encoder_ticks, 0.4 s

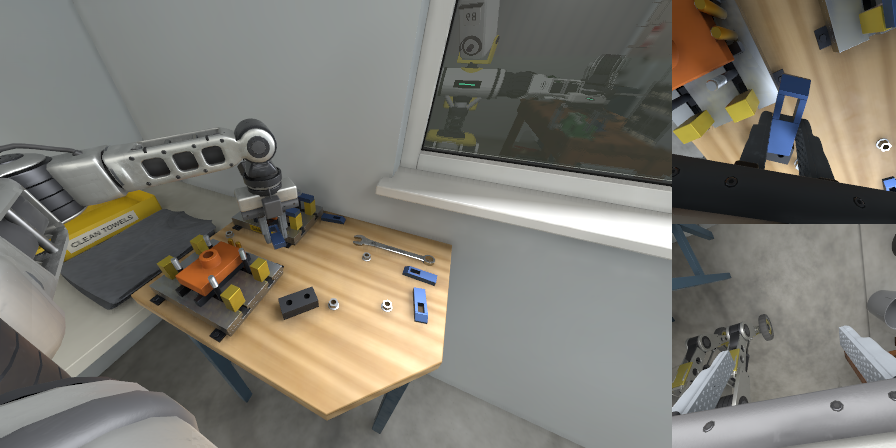R joints 117 101 -94 125 -81 111 -150, 269 -419 206, 0 0 -100, -7 -100 0, 110. L joints 84 69 -81 109 89 -94 93, 407 326 127, 0 0 -100, 80 -60 0, 26. Torso joints 430. Base. Camera 118 37 456, 71 34 -61, 43 -90 0
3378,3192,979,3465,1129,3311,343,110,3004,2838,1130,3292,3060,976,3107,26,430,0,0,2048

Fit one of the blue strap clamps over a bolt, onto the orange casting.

3379,3192,979,3465,1129,3312,343,110,3017,2981,1157,3437,3109,952,3314,1,430,0,0,2048
